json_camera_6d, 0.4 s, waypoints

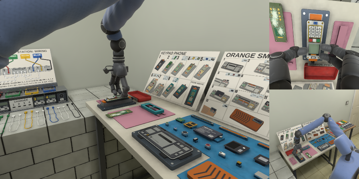R -76 33 911, 2 96 27, -50 -22 84, 34, tips 0 -29 159, 15 27 160, -15 27 160. Base. Camera 303, -3 -97 -25
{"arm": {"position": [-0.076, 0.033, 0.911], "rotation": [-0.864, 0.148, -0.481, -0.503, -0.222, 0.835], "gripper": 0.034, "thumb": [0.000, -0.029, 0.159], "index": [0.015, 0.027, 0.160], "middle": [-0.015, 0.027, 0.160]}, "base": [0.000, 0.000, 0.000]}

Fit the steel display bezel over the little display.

{"arm": {"position": [-0.076, 0.039, 0.912], "rotation": [-0.864, 0.148, -0.481, -0.503, -0.222, 0.835], "gripper": 0.019, "thumb": [0.000, -0.022, 0.156], "index": [0.015, 0.021, 0.158], "middle": [-0.015, 0.021, 0.158]}, "base": [0.000, 0.000, 0.000]}
